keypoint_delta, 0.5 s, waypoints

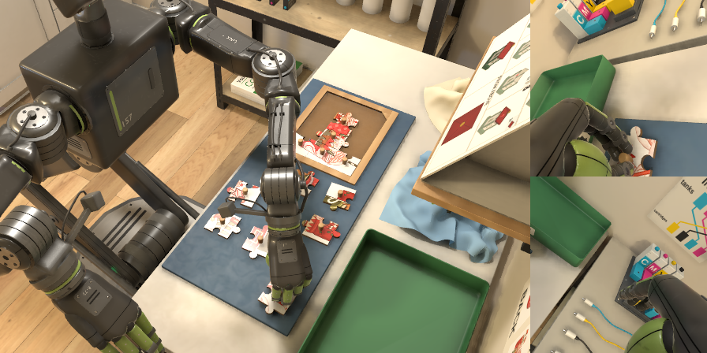R -206 783 344, 0 100 0, 86 0 -50, 96, tips 15 -12 123, 21 106 124, 4 106 125, -13 107 122, -28 104 102. L 32 970 511, -1 100 0, -15 0 99, 6, tips 15 -35 125, 24 -56 126, 7 -56 126, -10 -40 63, -22 -40 57. Base. Camera 1010, 0 77 64, 100 0 0

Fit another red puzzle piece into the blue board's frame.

R500500500 L500483500500500495498500506t500497499i500502499m500501499r500500500l500500500 B500500500
